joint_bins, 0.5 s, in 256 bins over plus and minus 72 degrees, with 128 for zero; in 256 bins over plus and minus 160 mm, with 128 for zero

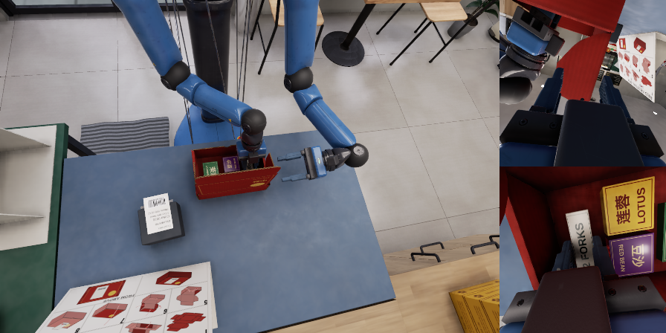R joints -43 11 95 -12 -93 41, 458 70 30, 31 -1 -95, -1 -100 0, 30. L joints 19 19 80 79 -111 101, 523 152 165, -2 -97 -24, 99 1 -11, 56. Torso joints 692. Base. Camera 710 -69 843, -29 16 -94, 18 98 11

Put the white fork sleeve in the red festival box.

128 128 127 128 130 128 115 128 128 128 128 128 128 153 128 128 128 128
